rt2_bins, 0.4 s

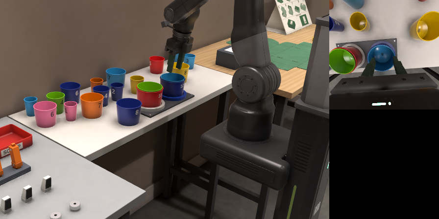R 438 -77 920, 15 0 -99, 1 -100 0, 48. Base. Camera -489 1200 1478, 54 -72 -42, -78 -62 6

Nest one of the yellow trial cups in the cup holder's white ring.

0 160 71 131 128 128 128 144 128 128 128
